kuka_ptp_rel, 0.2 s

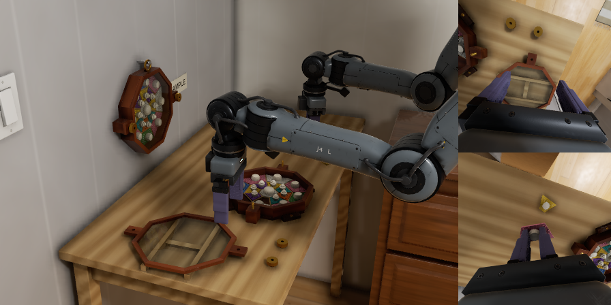R joints 16 8 31 76 -25 -94 -30, 474 -471 84, -1 0 -100, -39 92 0, 21. L joints 24 -6 -14 74 0 -99 15, 556 109 138, 0 0 -100, 0 100 0, 94. Torso joints 632. Base. Camera 258 1069 719, 27 -87 -42, -96 -30 0

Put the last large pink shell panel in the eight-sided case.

R: PTP_REL {A1 -0.03, A2 -2.33, A3 -6.36, A4 1.15, A5 0.78, A6 0.06, A7 2.63}
R: GRIP(0.3)
L: PTP_REL {A1 -0.07, A2 0.02, A3 -0.01, A4 0.07, A5 0.00, A6 -0.03, A7 0.00}
